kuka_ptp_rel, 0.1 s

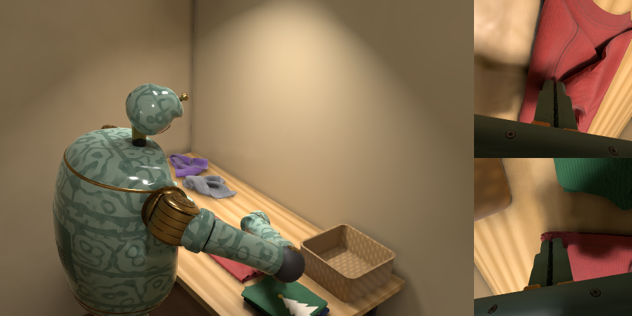R joints 71 28 -94 104 59 -84 9, 506 -72 23, 48 10 -87, -86 -16 -49, 3. L joints 62 56 -102 141 48 -107 48, 343 220 29, 49 9 -87, 85 15 50, 2. Torso joints 317. Base. Camera -349 -1178 1041, 48 77 -42, 86 -50 6

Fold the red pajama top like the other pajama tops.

R: GRIP(0.0)
L: PTP_REL {A1 -0.36, A2 -0.15, A3 -0.06, A4 0.47, A5 0.04, A6 -0.87, A7 0.67}
L: GRIP(4.2)
